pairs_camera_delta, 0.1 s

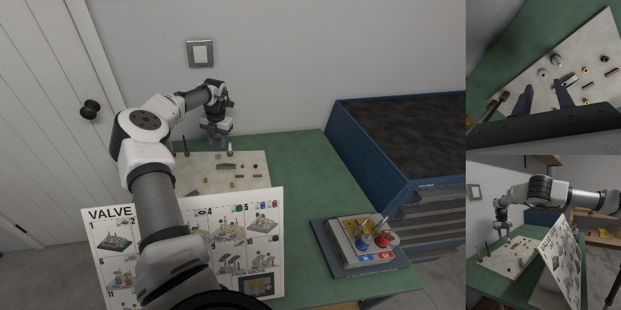R -59 -45 859, 0 71 71, 93 27 -26, 42. Base. Camera 657, 0 -71 -70

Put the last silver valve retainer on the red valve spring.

position x=+0 y=+6 z=+6 grip=-3 | base forward=+0 left=+0 turn_left=+0.0
